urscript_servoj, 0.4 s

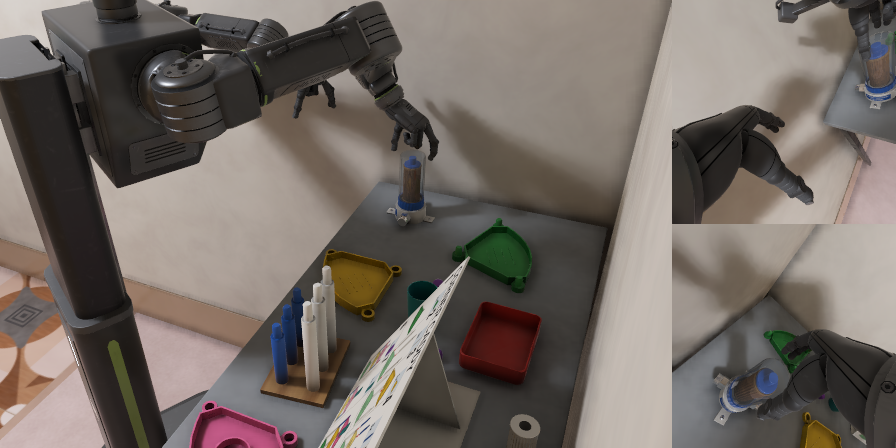R joints 98 3 -128 70 81 -81 130, 598 -83 171, -1 0 -100, 48 -88 -1, 74, tips 13 -4 104, 20 82 105, 5 83 106, -8 34 56, -18 33 50. L joints 69 50 -79 124 40 -81 74, 494 149 218, 0 0 -100, -100 -1 0, 81, tips 13 11 103, 20 -89 104, 5 -89 105, -9 -34 56, -18 -32 50. Torso joints 805. Base. Camera -228 -1019 810, 46 69 -55, 82 -57 -3
servoj([1.7113, 0.0588, -2.2298, 1.2182, 1.4179, -1.4050, 2.2729]) # right
rq_move(21) # right
set_thumb([0.013, -0.004, 0.104]) # right
set_index([0.020, 0.082, 0.105]) # right
set_middle([0.005, 0.083, 0.106]) # right
set_ring([-0.008, 0.034, 0.056]) # right
set_little([-0.018, 0.033, 0.050]) # right
servoj([1.1977, 0.8763, -1.3857, 2.1595, 0.6918, -1.4209, 1.2954]) # left
rq_move(0) # left
set_thumb([0.013, 0.011, 0.103]) # left
set_index([0.020, -0.089, 0.104]) # left
set_middle([0.005, -0.089, 0.105]) # left
set_ring([-0.009, -0.034, 0.056]) # left
set_little([-0.018, -0.032, 0.050]) # left
set_torso([0.805])
set_base([0.000, 0.000, 0.0000])

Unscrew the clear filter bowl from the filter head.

servoj([1.6561, 0.0354, -2.2586, 1.1726, 1.3945, -1.3649, 2.2918]) # right
rq_move(20) # right
set_index([0.020, 0.083, 0.106]) # right
set_little([-0.018, 0.033, 0.051]) # right
servoj([1.1933, 0.8761, -1.3885, 2.1575, 0.6864, -1.4167, 1.2966]) # left
set_thumb([0.013, 0.010, 0.103]) # left
set_ring([-0.009, -0.034, 0.055]) # left
set_little([-0.017, -0.032, 0.050]) # left
set_torso([0.807])
set_base([0.000, 0.000, 0.0004])
